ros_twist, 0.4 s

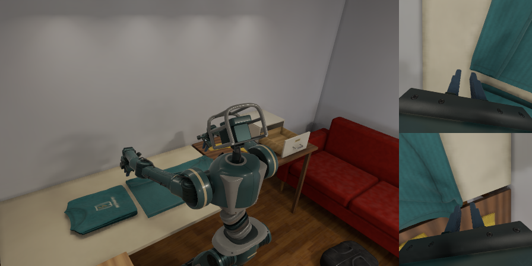R 700 -328 865, 33 0 -94, 94 -2 33, 22. L 707 295 865, 34 0 -94, -94 -1 -34, 22. Base. Camera -741 773 1944, 72 -52 -46, -57 -82 5

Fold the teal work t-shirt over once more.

right_twist: {linear: {x: 0.000, y: 0.000, z: 0.093}, angular: {x: 0.00, y: 0.00, z: 0.00}}
right_gripper: {position: 0.022}
left_twist: {linear: {x: 0.000, y: 0.000, z: 0.094}, angular: {x: 0.00, y: 0.00, z: 0.00}}
left_gripper: {position: 0.022}
cmd_vel: {linear: {x: 0.000, y: 0.000}, angular: {z: 0.000}}
